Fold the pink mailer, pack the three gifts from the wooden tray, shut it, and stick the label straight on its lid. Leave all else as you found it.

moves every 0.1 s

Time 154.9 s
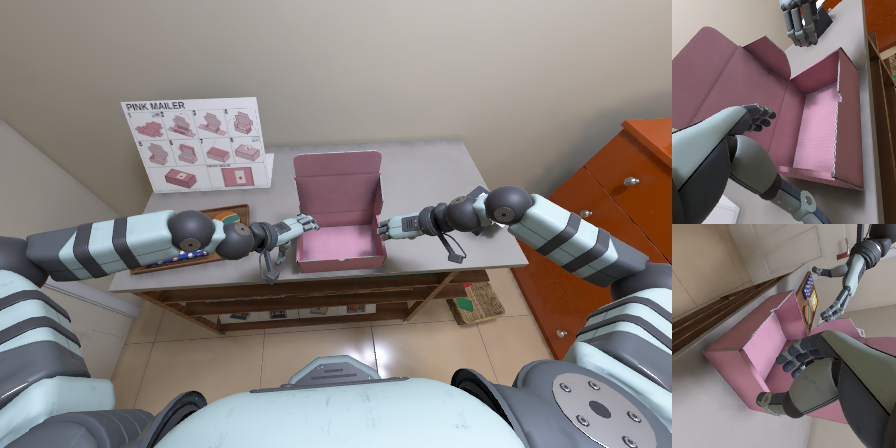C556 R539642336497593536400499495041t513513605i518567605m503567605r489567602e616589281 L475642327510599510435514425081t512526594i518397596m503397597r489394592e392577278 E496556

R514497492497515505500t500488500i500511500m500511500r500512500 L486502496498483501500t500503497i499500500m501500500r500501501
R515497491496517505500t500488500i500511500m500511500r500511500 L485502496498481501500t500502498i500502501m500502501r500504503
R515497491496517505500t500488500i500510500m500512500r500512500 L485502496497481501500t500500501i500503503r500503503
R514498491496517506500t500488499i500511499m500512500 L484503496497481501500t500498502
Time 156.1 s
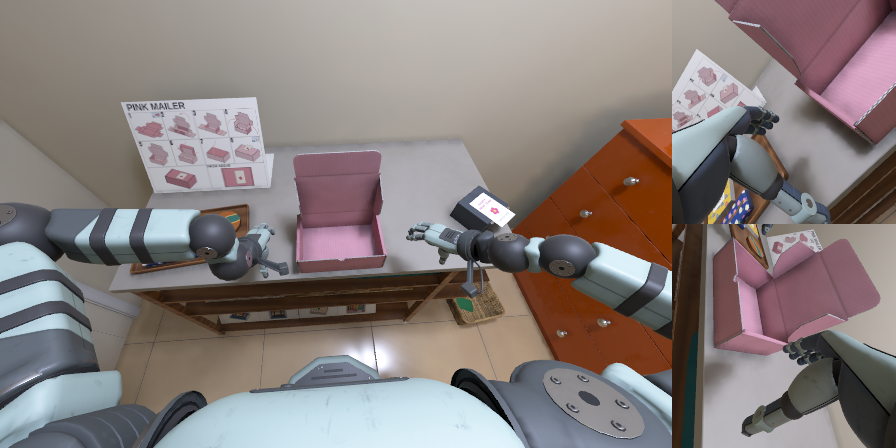C556 R557640327497597522426483565081t513489603i518587605m503589606r489590602e628576256 L455646323501600502509502400081t513520598i518401598m503400599r489400596e400569288 E496556

R515497491496517505500 L478502508498480500500e514480508
R514498490496517505500 L476502513498481500500e512479505
R514498491496517505500 L474501519499481500500e510480503
R512498492497515505500 L471501524499481501500e508484502
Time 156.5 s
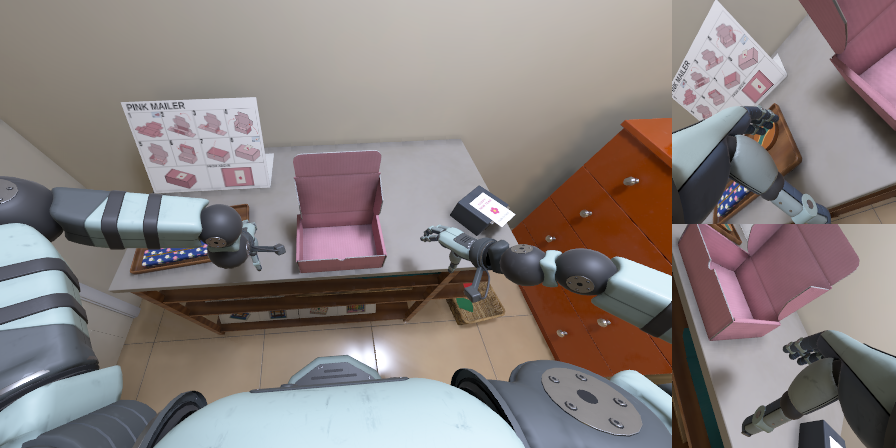C556 R563639324495598518443482580081t513489603i518587605m503589606r489590602e628571250 L446646327500600500533500405081t512521598i518401598m503400599r489400596e405560290 E496556

R510498494498511504500 L469500529500481500500e506493502
R507499495498507502500 L469500531500481500500
R503499497499504501500 L467500532500481500500
R501499499500502500500 L467501531500481500500
